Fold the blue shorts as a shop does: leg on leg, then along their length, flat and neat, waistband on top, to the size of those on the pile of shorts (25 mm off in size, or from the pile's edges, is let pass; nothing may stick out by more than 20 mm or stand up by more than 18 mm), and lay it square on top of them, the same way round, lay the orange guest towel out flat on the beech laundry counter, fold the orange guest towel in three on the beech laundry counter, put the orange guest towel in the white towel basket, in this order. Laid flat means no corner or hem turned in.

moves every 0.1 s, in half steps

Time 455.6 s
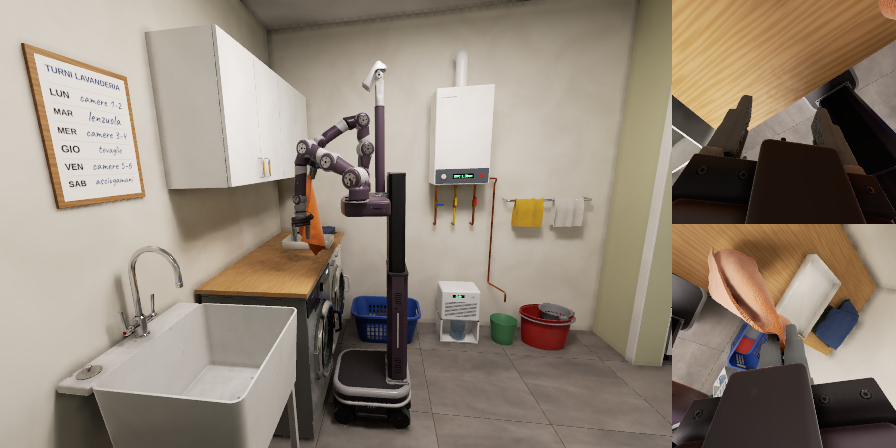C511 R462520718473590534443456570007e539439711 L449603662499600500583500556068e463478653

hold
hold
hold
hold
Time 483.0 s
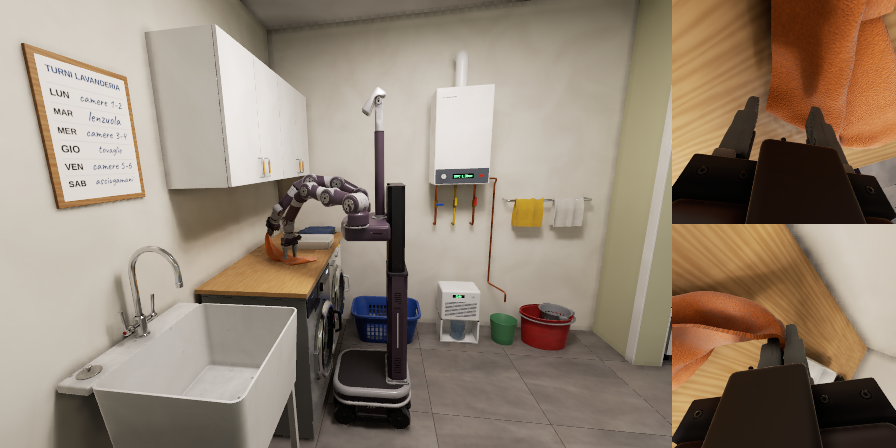C511 R383614747458579545447438558007e461524715 L425641700500600500576500565054e462534668

L492522509
L493526507
L495526506
L496526504
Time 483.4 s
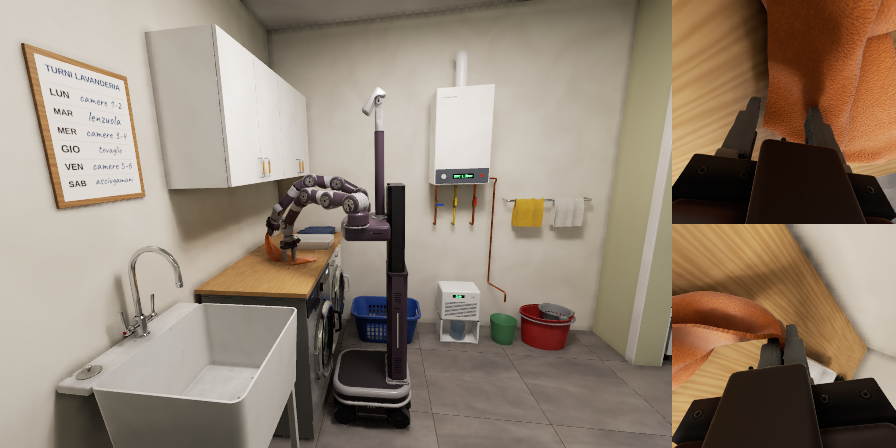C511 R383614747458579545447438558007e461524715 L423647702500600500576500565051e462541668

L497522503
L499518501
L500508500
hold
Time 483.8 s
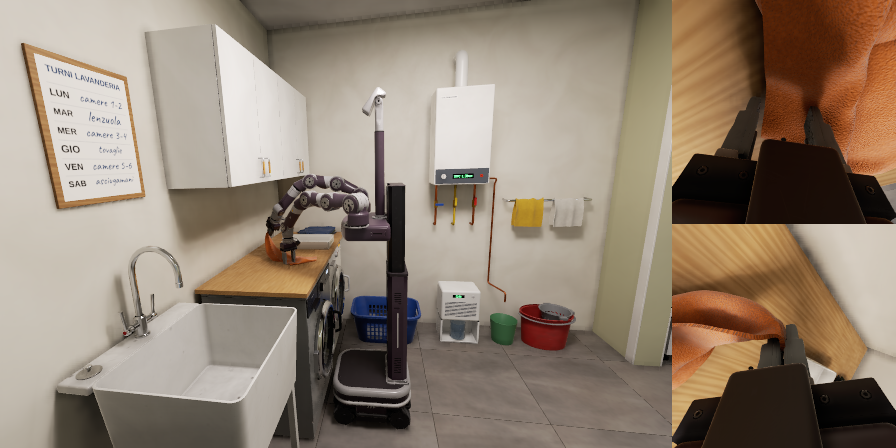C511 R383614747458579545447438558007e461524715 L423650703500600500576500565051e462546669

L501500499500500500500
hold
hold
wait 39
L498502496
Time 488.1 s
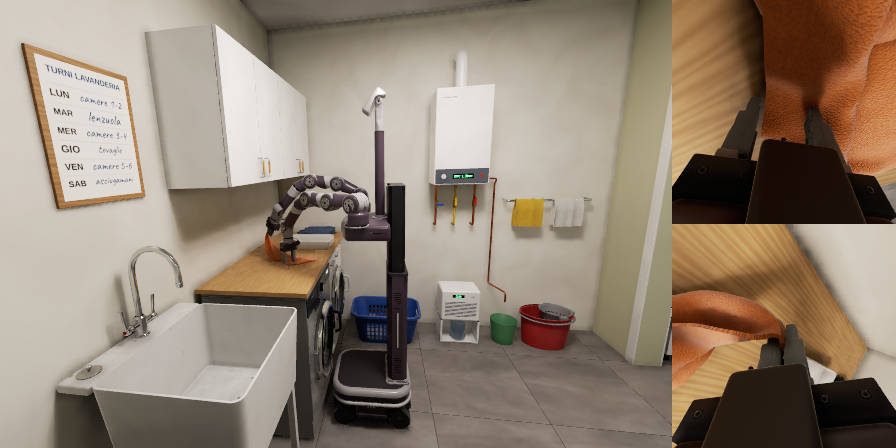C511 R383614747458579545447438558007e461524715 L422650703500600500576500565051e462546668

L495502493
L494500489
L494500489
L494502489
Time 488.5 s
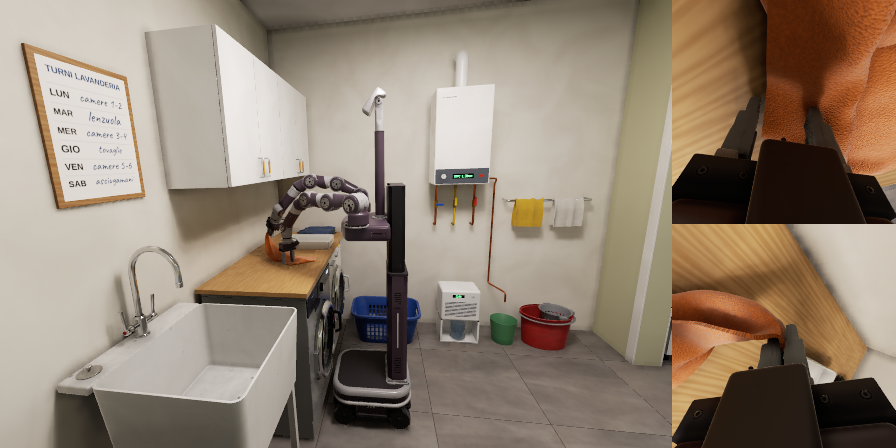C511 R383614747458579545447438558007e461524715 L421650702500600500576500565051e461547668

L494502489
L495502488
L494502489
L494502489
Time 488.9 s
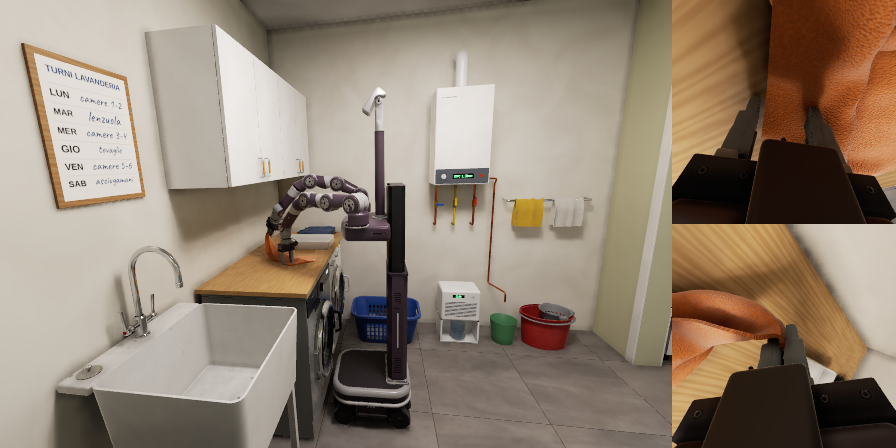C511 R383614747458579545447438558007e461524715 L419650700500600500576500565051e460547667

L495500490
L498502490
hold
hold
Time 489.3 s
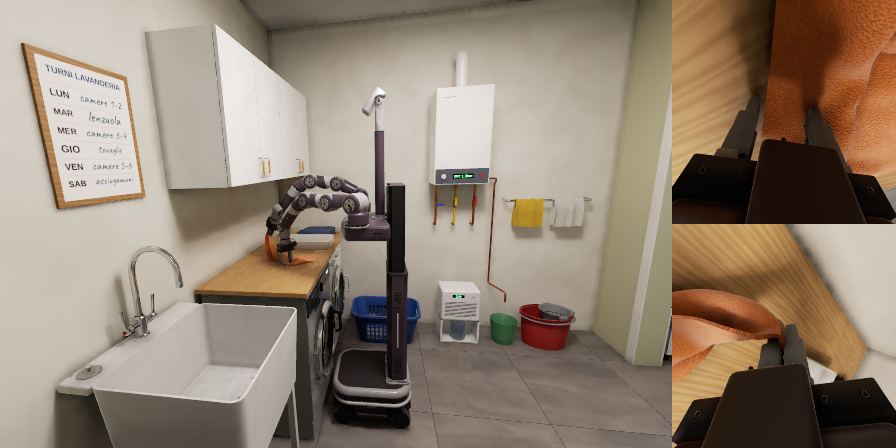C511 R383614747458579545447438558007e461524715 L418650699500600501576500565051e459547666

L503500497
hold
L503502497
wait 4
L503502497500500500495
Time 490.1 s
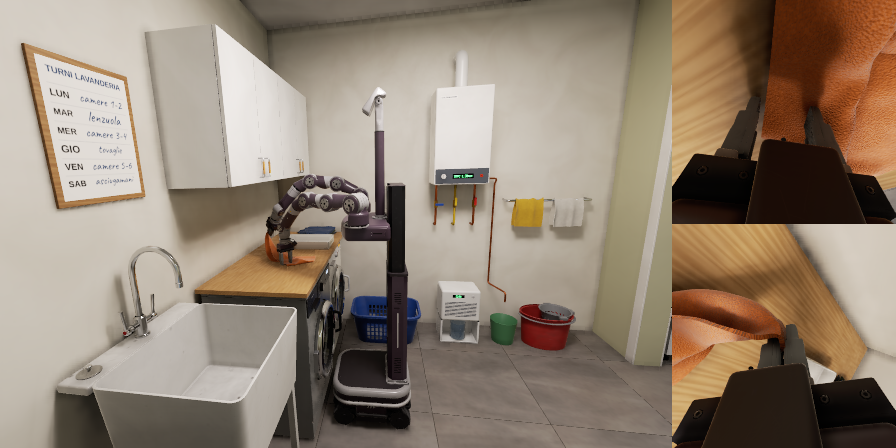C511 R383614747458579545447438558007e461524715 L418650699500600500576500565050e459547666

L501502496
L501502493499500501493
L501502493
L500502494499500501496
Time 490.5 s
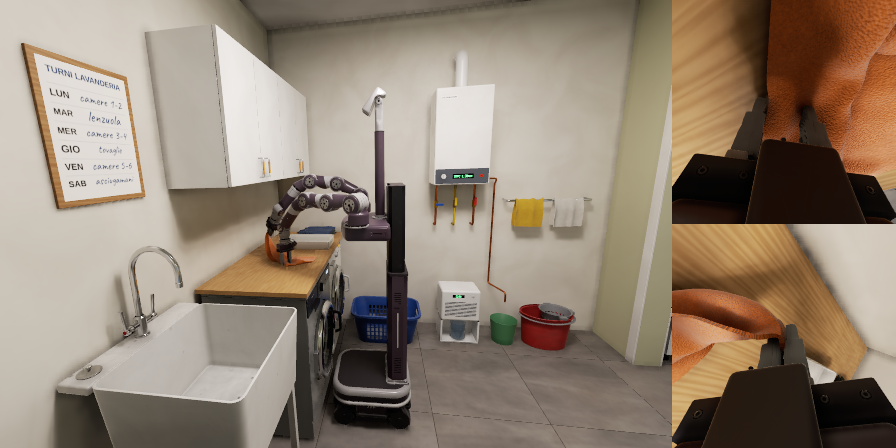C511 R383614747458579545447438558007e461524715 L418650699500600501576500565036e459547666

L500504494
L498502493500500500494
hold
L501502493497500500495
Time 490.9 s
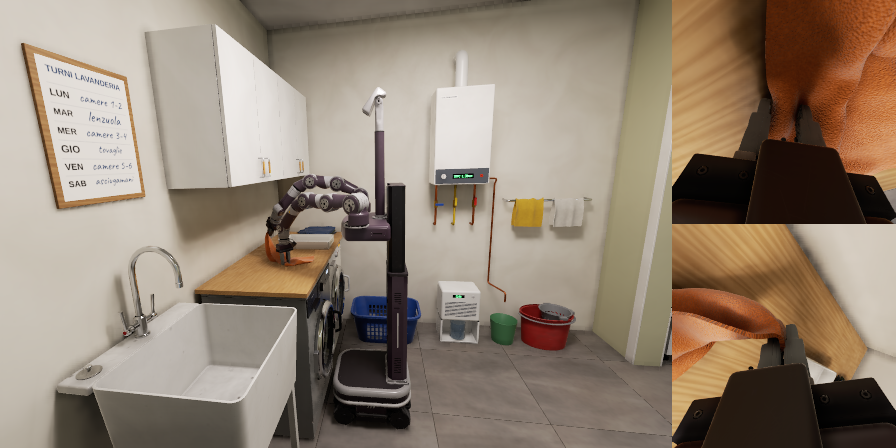C511 R383614747458579545447438558007e461524715 L417650699500600501576499565026e459548665

L501504493
L500502494500498500494
L498502493
L500502492499500501496
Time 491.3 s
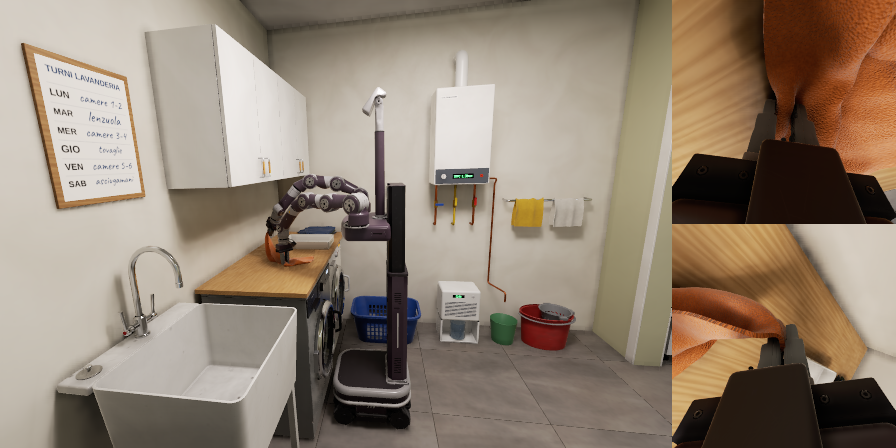C511 R383614747458579545447438558007e461524715 L417650698500600501576499565016e459548665

L500502492
L500502494499500499494
L500504494
L498502493500500500493
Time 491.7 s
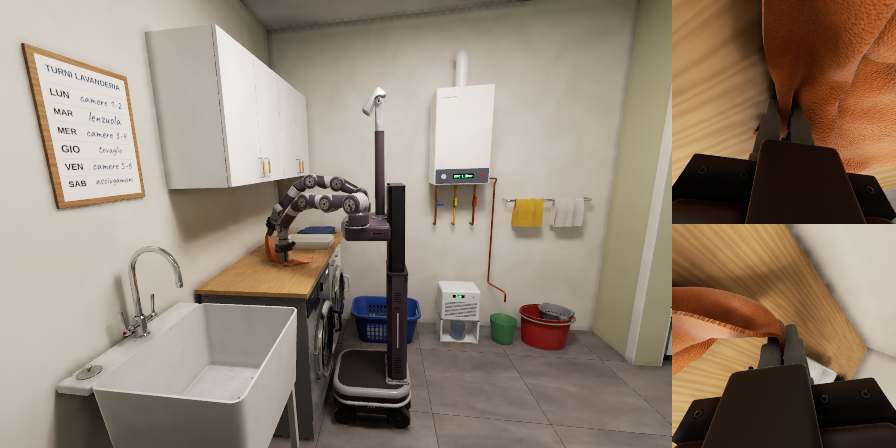C511 R383614747458579545447438558007e461524715 L416650698501600500576499565007e458549665

L501502493499500501493
hold
hold
hold
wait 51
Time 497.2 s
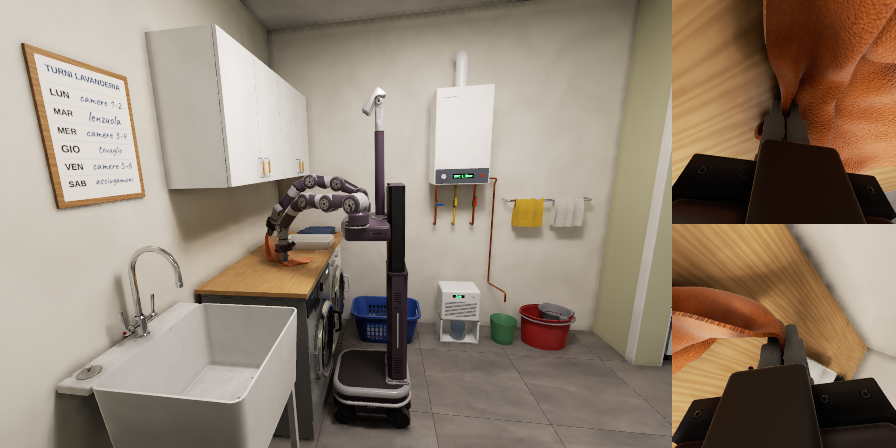C511 R383614747458579545447438558007e461524715 L416650697500600500576500565006e458548665

R508496497499498499500 L504494493500502500500
R514492494500498497500 L505486491500504500500
R518490492500496497500 L506478490500504500500
R521490492501496496500 L505474491499506501500
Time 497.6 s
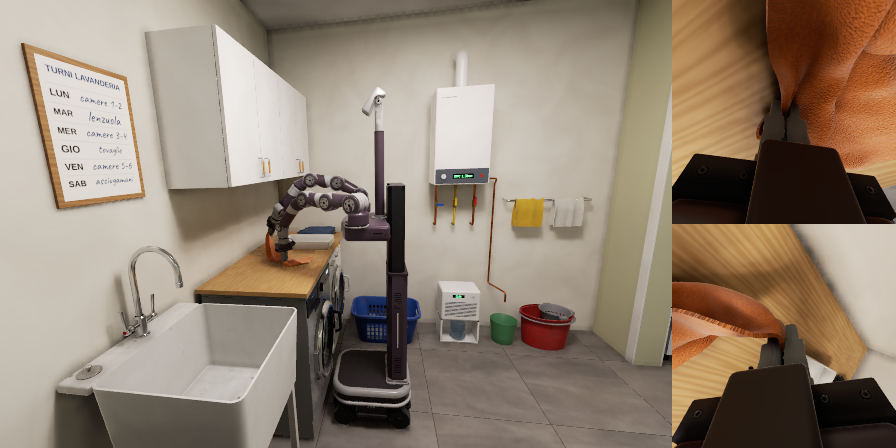C511 R385613746459579545445439557007e462521715 L416649697500600500577500563006e458545664

R524488494500496494500 L505468491499506501500
R526488491 L506468490500506500500
R526486491498496496500 L508466488500506500500
R528488490500496494500 L506466487500506500500
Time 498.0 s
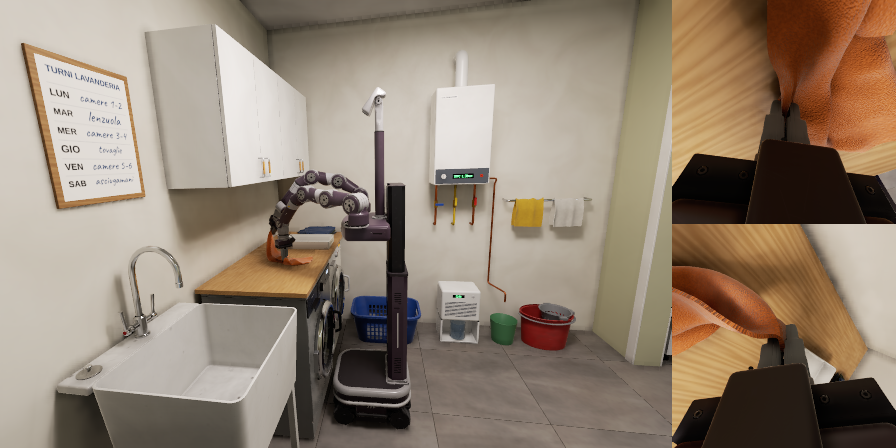C511 R390611745460581543441441556007e464517715 L417642695499600500580500559006e459537664

R529486488500494494500 L508464483499508501500
R530486487500492492500 L510464480497512500500
R533484487498492490500 L511462475500514500500
R539484486498492490500 L511460470500514500500
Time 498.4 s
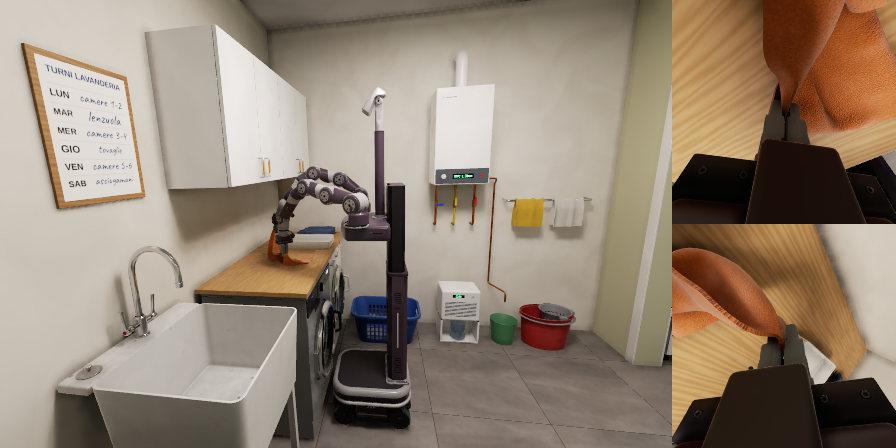C511 R396608743462583540435445553007e467511715 L419635691499600500585501553006e460528662

R540482485500492492500 L514458464499512501500
R542480483500492492500 L515456460499512501500
R544480483498492490500 L516454455500514500500
R546480482498492490500 L517454454499514499500
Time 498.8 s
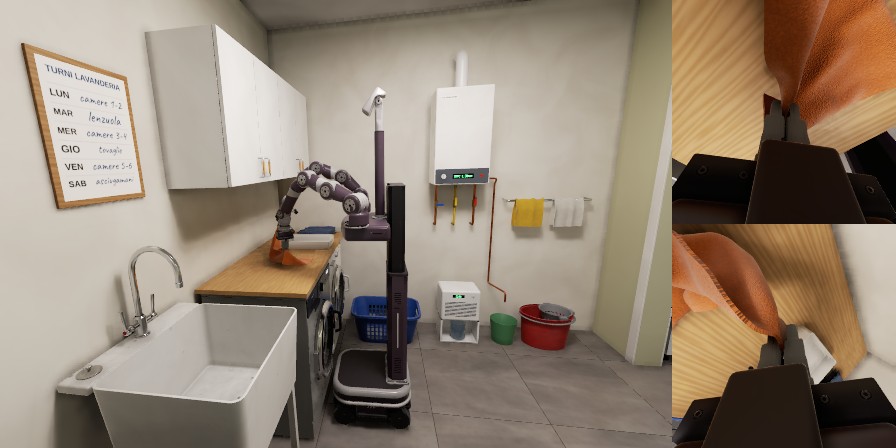C511 R404605740465586537429450549007e472504714 L421626683497600501589502545006e461516657

R547480480498492490500 L519454452497514500500
R549478482498492490500 L520452451499514501500
R550478483498492490500 L520452448499512501500
R550478480499492489500 L520452448499512499500
